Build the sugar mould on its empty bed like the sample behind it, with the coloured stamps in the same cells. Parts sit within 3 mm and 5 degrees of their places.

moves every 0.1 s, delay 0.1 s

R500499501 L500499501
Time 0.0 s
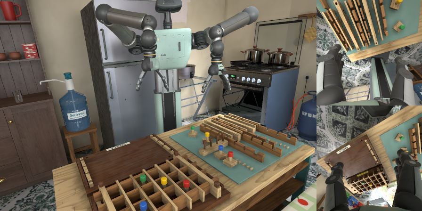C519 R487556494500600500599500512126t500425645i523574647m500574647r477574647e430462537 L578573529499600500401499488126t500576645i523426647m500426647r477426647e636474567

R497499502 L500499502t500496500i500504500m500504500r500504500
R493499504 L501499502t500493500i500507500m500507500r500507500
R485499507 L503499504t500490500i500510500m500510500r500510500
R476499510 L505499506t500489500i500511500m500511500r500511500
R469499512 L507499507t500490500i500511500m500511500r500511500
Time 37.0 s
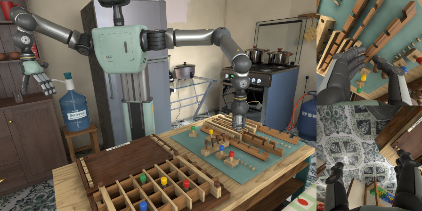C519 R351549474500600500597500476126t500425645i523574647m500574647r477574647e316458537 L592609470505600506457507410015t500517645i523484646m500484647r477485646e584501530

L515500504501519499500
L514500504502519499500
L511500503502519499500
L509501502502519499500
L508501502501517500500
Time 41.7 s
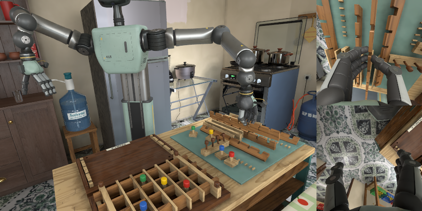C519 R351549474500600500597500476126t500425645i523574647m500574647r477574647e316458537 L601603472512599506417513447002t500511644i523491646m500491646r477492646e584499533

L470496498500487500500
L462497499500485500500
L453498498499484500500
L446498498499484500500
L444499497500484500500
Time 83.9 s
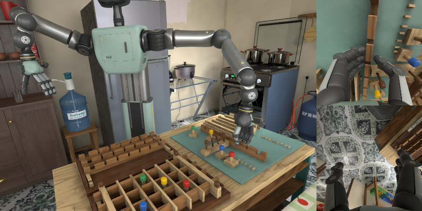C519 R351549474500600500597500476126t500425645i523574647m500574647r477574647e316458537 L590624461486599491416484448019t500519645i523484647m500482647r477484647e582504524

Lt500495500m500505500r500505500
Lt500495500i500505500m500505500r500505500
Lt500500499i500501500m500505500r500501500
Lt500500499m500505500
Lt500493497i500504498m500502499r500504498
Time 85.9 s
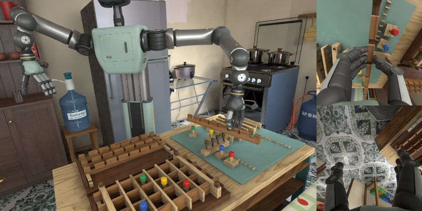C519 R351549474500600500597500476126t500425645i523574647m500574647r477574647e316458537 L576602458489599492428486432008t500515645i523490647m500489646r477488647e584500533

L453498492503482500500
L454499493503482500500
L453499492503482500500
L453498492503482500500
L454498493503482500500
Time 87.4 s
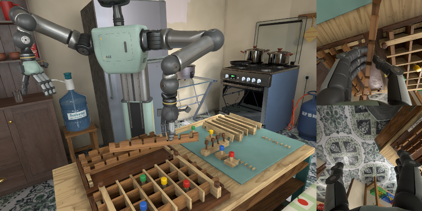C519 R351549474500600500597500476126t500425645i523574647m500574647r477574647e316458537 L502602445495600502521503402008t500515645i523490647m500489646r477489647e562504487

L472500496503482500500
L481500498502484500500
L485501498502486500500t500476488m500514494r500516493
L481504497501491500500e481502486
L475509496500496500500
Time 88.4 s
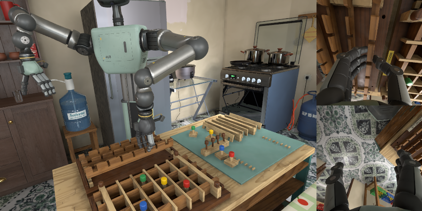C519 R350549474500600500597500476126t500425645i523574647m500574647r477574647e316458537 L478612441495600507550508414008t500515645i523490647m500489646r477489647e541511471

hold
hold
L500499501
hold
hold
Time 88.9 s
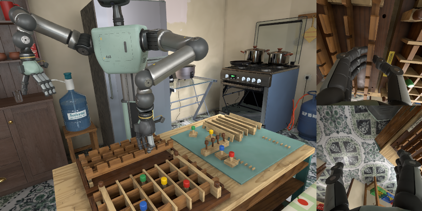C519 R351549474500600500597500476126t500425645i523574647m500574647r477574647e316458537 L478613441495600506550508414008t500515645i523490647m500489646r477489647e540512471

hold
L501499502
hold
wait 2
L500500501500499500500
L500502501499499499500
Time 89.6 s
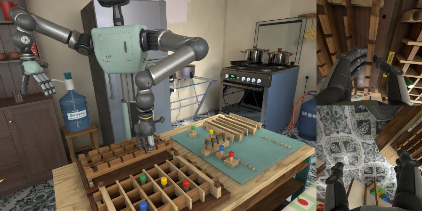C519 R351549474500600500597500476126t500425645i523574647m500574647r477574647e316458537 L478613441495600506550508414008t500515645i523490647m500489646r477489647e540512471

L500504502499499499500
L499505502499499499500
L499504501499499498500
L498503500
L497502499
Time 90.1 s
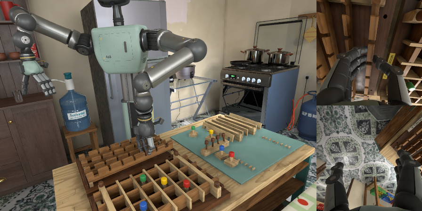C519 R351549474500600500597500476126t500425645i523574647m500574647r477574647e316458537 L478615441497600505552506415008t500515645i523489647m500489646r477489647e539513470

L498502500
L500503501499500501500
L500504500499500502500
L500504501499500502500
L500504501499500502500
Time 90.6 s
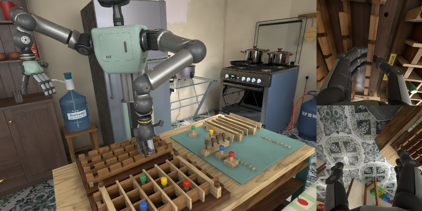C519 R351549474500600500597500476126t500425645i523574647m500574647r477574647e316458537 L477618441496600505552506415008t500515645i523489647m500489646r477489647e538515470

L501505501499500502500
L501504501
hold
L500499501
hold
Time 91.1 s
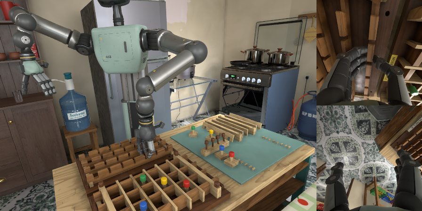C519 R351549474500600500597500476126t500425645i523574647m500574647r477574647e316458537 L478619441494600503552506415008t500515645i523489647m500489646r477489647e539516471

hold
hold
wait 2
L500499501500500500500t500486495i500508497m500508497r500509496
Lt500499500i500501500m500501500r500501500
L500497501t500501500i500499500m500499500r500499500
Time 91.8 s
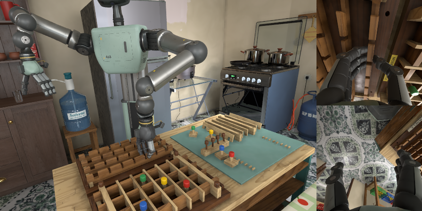C519 R351549474500600500597500476126t500425645i523574647m500574647r477574647e316458537 L478619441495600504552506415009t500515645i523489647m500489647r477489647e539516471

L500496501
L500491501t500500499i500499499m500499499r500499499
L500484501t500500499
L500472501t500504499i500496500m500495500r500496500
L500463501t500503500i500494500r500494500
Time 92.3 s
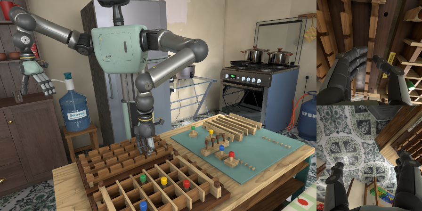C519 R351549474500600500597500476126t500425645i523574647m500574647r477574647e316458537 L478614441494600504552506415012t500517645i523488646m500487646r477487647e540514471

L500466501r500495500e502478498
L500477501e499481497
L500491500r500499500e495490496
L501504501
L500506501
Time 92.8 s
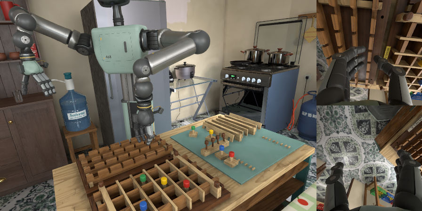C519 R351549474500600500597500476126t500425645i523574647m500574647r477574647e316458537 L478602441495600504552506415019t500520645i523482646m500482647r477482647e542505471

hold
L500499501
hold
Lm500499500
Lt500508503i500489503m500492502r500488503
Lt500524506i500461504m500474505r500461504
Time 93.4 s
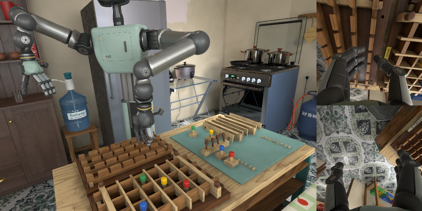C519 R351549474500600500597500476126t500425645i523574647m500574647r477574647e316458537 L478604441495600504552506415019t500520645i523482646m500482647r477482647e542506471

Lt500541504i500436495m500456503r500436495
Lt500548499i500430482m500452498r500430482
Lt500536496i500449479m500465495r500449479
Lt500522495
Lt500513495i500488491r500489491
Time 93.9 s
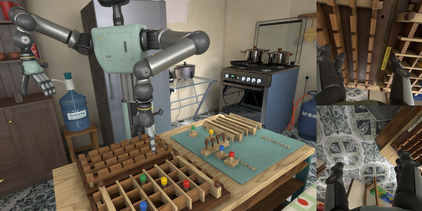C519 R351549474500600500597500476126t500425645i523574647m500574647r477574647e316458537 L478604441495600504552506415119t500567648i523405635m500430648r477404635e542506471

Lt500508497r500496496
L501500502t500503498m500501499
L505503504500501500500t500497499m500505499
L511506507499502500500t500492500m500508500r500497497
L523509513499502500500t500490500m500510500
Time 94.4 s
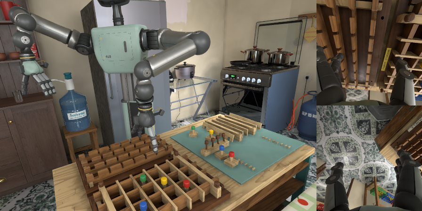C519 R351549474500600500597500476126t500425645i523574647m500574647r477574647e316458537 L479605441495600504551506414125t500572645i523398629m500430647r477402633e542506471

L532510519500503500500t500489500m500510500
L532507519500504500500t500491500m500511500
L527503516499506500500t500493500m500511500
L525502515498510500500t500494500m500511500
L527501516498515500500t500494500m500512500
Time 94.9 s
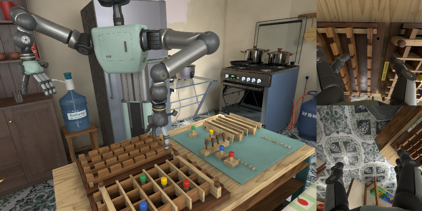C519 R351549474500600500597500476126t500425645i523574647m500574647r477574647e316458537 L494609450495600502543504410096t500560646i523398629m500446647r477402633e555507480

L535500520498516500500t500493499m500511500
L543500525499515500500t500493499m500512500
L548500529499515500500t500492499m500512500
L548499529498514500500t500492500m500512500
L549499529498514500500t500491500m500512500
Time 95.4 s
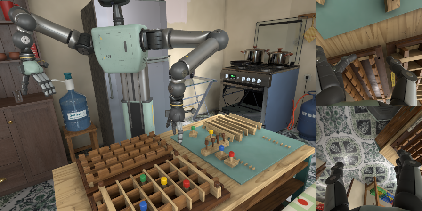C519 R351549474500600500597500476126t500425645i523574647m500574647r477574647e316458537 L516609462495600500516501401070t500551645i523398629m500462647r477402633e571505498

L548500528499514500500t500490500m500512500
L547500529499515500500t500491500m500512500
L547499529498515500500t500491500m500512500e515495555
L548499529498514500500t500490500m500506500e512495555
L548499529499514500500t500488500m500506500e507496552
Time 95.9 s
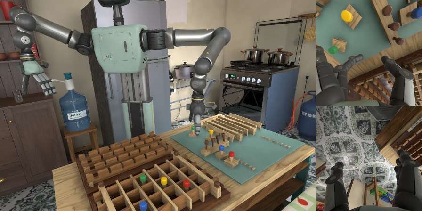C519 R351549474500600500597500476126t500425645i523574647m500574647r477574647e316458537 L542610477495600498489497401042t500539645i523398629m500479647r477402633e583502528

L547499529499514500500t500488500m500504500
L547500529499514500500t500488500
L547499528498515500500t500488500
L548499528498515500500t500497499m500505498e497491537
L548499529498515500500t500491497i500503503m500516494r500498498e495494531
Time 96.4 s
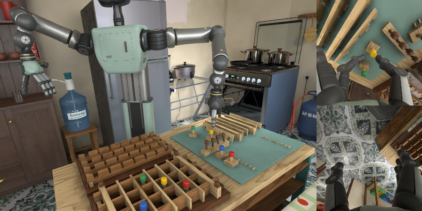C519 R351549474500600500597500476126t500425645i523574647m500574647r477574647e316458536 L569610492494600496463494407021t500523645i523398629m500484647r477402633e585498554

L547499529498514500500t500498500i500500499m500500499r500496496
L548499529498514500500t500496500m500496501
L547498528498515500500t500498501i500499499
L549499529499515500500t500496499i500499499m500505499r500496496e498492508
L548499528499514500500t500490496i500501501m500517493r500499499e499496505
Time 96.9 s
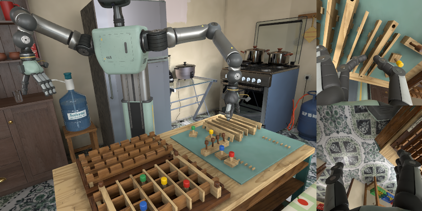C519 R351549474500600500597500476126t500425645i523574647m500574647r477574647e316459537 L595610507492600494439490421015t500519644i523401632m500486646r477402633e582492567

L547500528498515500500t500499501i500497497m500498501r500495496
L543500526498515499500t500501501
L535499522498516499500
L524500516498515500500t500502501i500496496e502491486
L522502514499511500500r500498498e503492481
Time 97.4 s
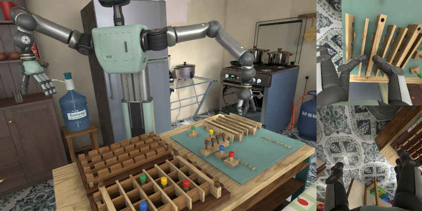C519 R351549474500600500597500476126t500425645i523574647m500574647r477574647e316458536 L618610519490599493420488442013t500516644i523401632m500486646r477399631e582490566

L522504514499506499500e503496481
L524510515e503501481
L523515515r500498498e504509478
L516515510e503510482
L507512505r500497497
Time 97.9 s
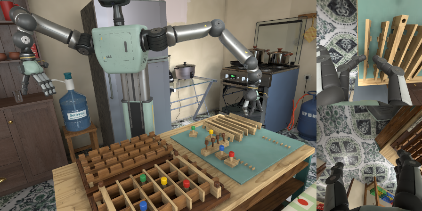C519 R351549474500600500597500476126t500425645i523574647m500574647r477574647e316458536 L630616527490599493415487448015t500517645i523401632m500485647r477400631e584489555

L501506502500500499500
hold
hold
hold
hold
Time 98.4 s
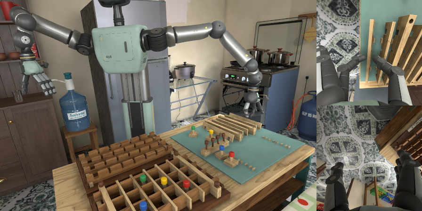C519 R351549474500600500597500476126t500425645i523574647m500574647r477574647e316458536 L631619527490599493415488448015t500517645i523401632m500485647r477400631e585491553

hold
L495505508500500501500e500500498
L491511515e500500498
L490511515e500500499
L493508511499500500500e500501500
L497505506e500501497
